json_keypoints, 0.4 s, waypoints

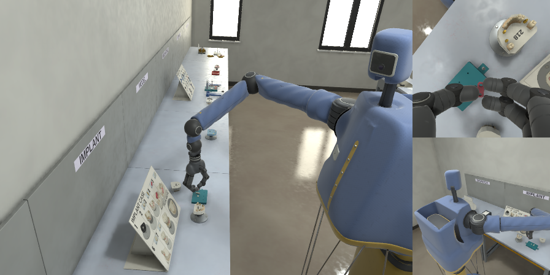R 701 -404 102, -8 2 -100, 77 64 -5, 4, tips 0 -15 159, 15 12 161, -15 12 160. Base. Camera 607 1045 1139, 3 -89 -45, -100 -6 4
{"arm": {"points": [711.0, -405.9, 221.9, 691.9, -411.6, 102.9, 710.4, -396.2, 101.7], "thumb": [0.0, -14.7, 159.1], "index": [15.2, 11.8, 160.7], "middle": [-15.2, 12.0, 160.1]}, "base": [0.0, 0.0, 0.000]}

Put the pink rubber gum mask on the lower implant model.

{"arm": {"points": [708.6, -398.0, 223.3, 694.3, -404.6, 103.9, 705.0, -387.7, 103.4], "thumb": [0.0, -11.8, 157.6], "index": [15.2, 9.7, 159.4], "middle": [-15.2, 10.8, 159.0]}}
